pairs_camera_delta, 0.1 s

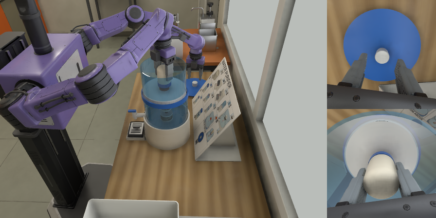R 2 -137 991, 5 77 64, 65 46 -60, 53. L 179 -184 1423, 5 77 64, 95 16 -27, 53. Base. Camera 850, -5 -77 -63

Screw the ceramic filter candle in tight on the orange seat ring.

R: position x=+0 y=+5 z=+5 grip=-10 | L: position x=+0 y=+0 z=+0 | base forward=+0 left=+0 turn_left=+0.0
